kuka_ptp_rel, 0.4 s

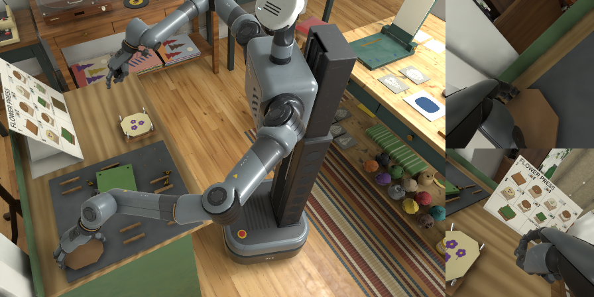R joints 58 89 -60 117 73 -50 36, 601 -282 156, 1 1 -100, 97 26 1, 0, tips 35 77 94, 30 110 120, 6 40 65, -13 37 60. L joints 59 57 -69 71 50 -51 56, 740 361 24, -1 5 -100, -96 -27 0, 96, tips 17 20 117, 30 -111 121, 6 -111 123, -18 -110 120. Torso joints 648. Base. Camera 364 831 1046, -10 -62 -78, -99 15 0

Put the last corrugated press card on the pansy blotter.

R: PTP_REL {A1 -0.04, A2 0.13, A3 0.02, A4 0.11, A5 0.02, A6 0.07, A7 0.02}
L: PTP_REL {A1 1.36, A2 1.92, A3 1.33, A4 2.46, A5 1.51, A6 -2.69, A7 -1.01}
L: SET_ring({ring_x 0.0, ring_y 1.0, ring_z 0.0})
